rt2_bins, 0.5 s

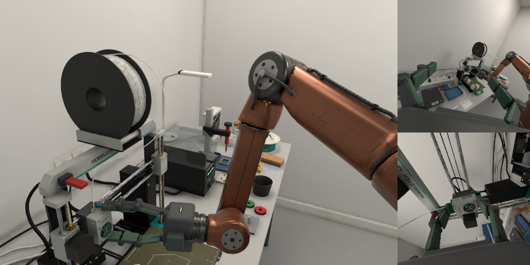R 456 -636 276, 91 -42 2, 1 -1 -100, 74. L 569 30 538, 9 -99 -7, -99 -10 4, 138. Camera 473 -116 706, -36 -85 -39, -93 37 4

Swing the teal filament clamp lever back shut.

0 128 128 127 127 128 128 136 128 128 128 128 128 128 0
